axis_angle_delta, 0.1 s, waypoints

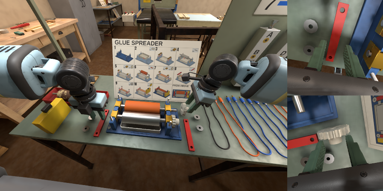R 520 -172 55, 1 19 -98, 100 -1 1, 39. L 424 222 59, 0 0 -100, 0 -100 0, 33. Base. Head 6 46. Camera 205 8 430, 69 7 -72, 10 -100 0

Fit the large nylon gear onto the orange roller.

right position: -0.1 0.2 -1.7; rotation: -0.62 -0.13 0.78 0.6
left position: 0.0 0.0 0.1; rotation: 0.21 0.42 -0.88 0.8
base: 0.0 0.1 -0.1
head: -0.3 0.0
